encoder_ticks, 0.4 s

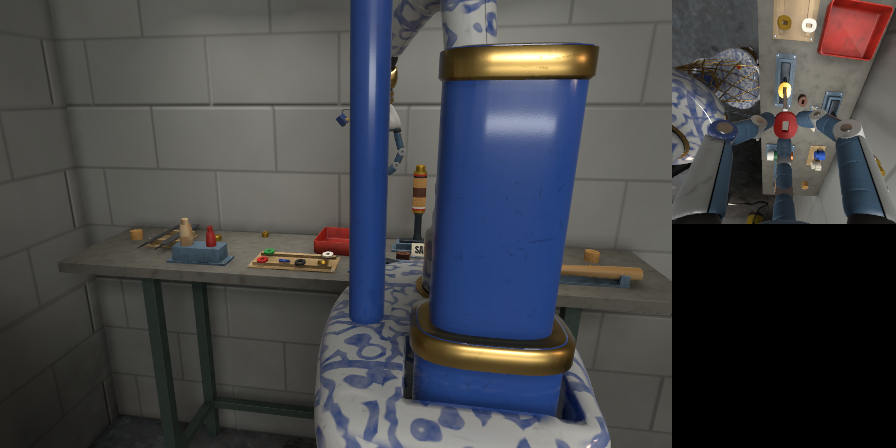R joints -15 7 13 109 -3 65 55, 402 170 261, 1 -1 -100, 90 -43 1, 28, tips 0 -20 147, 21 12 146, -19 11 147. Torso joints 526. Base. Camera -646 91 431, 94 17 -28, 17 -98 -1
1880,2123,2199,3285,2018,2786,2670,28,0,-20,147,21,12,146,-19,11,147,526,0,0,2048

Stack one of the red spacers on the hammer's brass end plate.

1876,2136,2199,3306,2009,2755,2683,13,0,-16,145,17,10,144,-14,9,145,526,0,0,2048
